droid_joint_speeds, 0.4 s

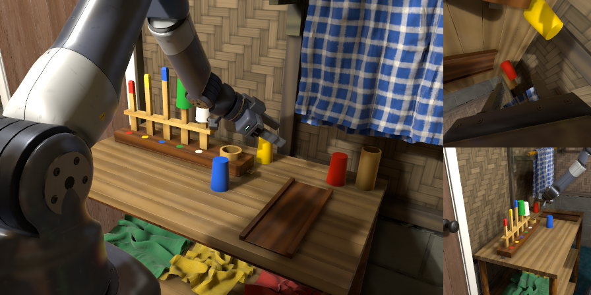R joints -10 54 83 -88 43 -36, 673 -45 133, 60 -59 -54, 79 55 28, 59. Torso joints 503. Base. Camera -135 -358 466, 79 46 -40, 51 -86 2

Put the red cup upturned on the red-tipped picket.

[0.35, 0.40, 0.17, -1.74, 0.32, 0.69, 0.46, 0.000, 0.000, 0.000, 0.000]
